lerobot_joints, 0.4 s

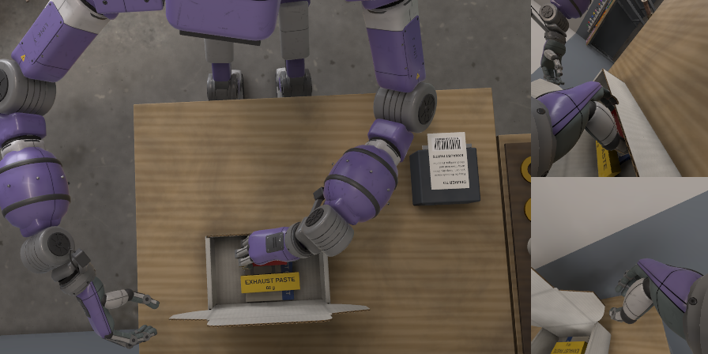R joints 67 50 -37 80 96 -38 28, 641 -221 958, 15 83 -53, 98 -18 0, 32, tips 15 23 124, 21 70 125, 4 70 125, -13 71 122. L joints 65 18 -41 89 59 -72 -56, 536 0 834, 27 -1 -96, 2 100 -1, 72, tips 15 -4 125, 21 -90 125, 4 -90 125, -12 -86 121. Torso joints 423. Base. Camera 508 2 2057, -10 0 -99, 5 100 -1
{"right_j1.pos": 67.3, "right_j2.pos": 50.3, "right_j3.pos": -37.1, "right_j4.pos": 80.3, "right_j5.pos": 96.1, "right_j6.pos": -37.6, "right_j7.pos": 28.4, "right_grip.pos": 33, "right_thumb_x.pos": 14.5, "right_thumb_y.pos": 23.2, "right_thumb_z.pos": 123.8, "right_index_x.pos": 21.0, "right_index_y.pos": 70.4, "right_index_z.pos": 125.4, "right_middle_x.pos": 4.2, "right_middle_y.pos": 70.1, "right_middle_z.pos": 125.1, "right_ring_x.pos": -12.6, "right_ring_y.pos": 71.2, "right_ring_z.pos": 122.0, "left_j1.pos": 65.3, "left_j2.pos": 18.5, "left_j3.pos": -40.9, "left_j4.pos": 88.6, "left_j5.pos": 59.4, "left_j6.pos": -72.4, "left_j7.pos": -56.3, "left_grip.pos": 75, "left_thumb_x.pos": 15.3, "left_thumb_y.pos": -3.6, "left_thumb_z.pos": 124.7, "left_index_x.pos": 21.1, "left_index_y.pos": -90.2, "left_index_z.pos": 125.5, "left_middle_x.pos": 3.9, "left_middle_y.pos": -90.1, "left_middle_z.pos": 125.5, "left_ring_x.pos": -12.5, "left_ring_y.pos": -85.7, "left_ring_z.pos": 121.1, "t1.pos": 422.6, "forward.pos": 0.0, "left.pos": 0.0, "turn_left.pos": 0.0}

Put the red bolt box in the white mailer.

{"right_j1.pos": 67.3, "right_j2.pos": 50.3, "right_j3.pos": -37.1, "right_j4.pos": 80.3, "right_j5.pos": 96.1, "right_j6.pos": -37.6, "right_j7.pos": 28.4, "right_grip.pos": 33, "right_thumb_x.pos": 14.6, "right_thumb_y.pos": 23.6, "right_thumb_z.pos": 123.9, "right_index_x.pos": 21.0, "right_index_y.pos": 70.1, "right_index_z.pos": 125.4, "right_middle_x.pos": 4.4, "right_middle_y.pos": 70.0, "right_middle_z.pos": 125.1, "right_ring_x.pos": -12.6, "right_ring_y.pos": 70.7, "right_ring_z.pos": 122.0, "left_j1.pos": 65.4, "left_j2.pos": 18.4, "left_j3.pos": -41.0, "left_j4.pos": 88.5, "left_j5.pos": 59.3, "left_j6.pos": -72.6, "left_j7.pos": -56.2, "left_grip.pos": 83, "left_thumb_x.pos": 15.5, "left_thumb_y.pos": 1.1, "left_thumb_z.pos": 124.7, "left_index_x.pos": 21.2, "left_index_y.pos": -95.4, "left_index_z.pos": 125.5, "left_middle_x.pos": 3.9, "left_middle_y.pos": -96.0, "left_middle_z.pos": 125.5, "left_ring_x.pos": -12.5, "left_ring_y.pos": -92.2, "left_ring_z.pos": 121.0, "t1.pos": 422.5, "forward.pos": 0.1, "left.pos": 0.0, "turn_left.pos": 0.0}
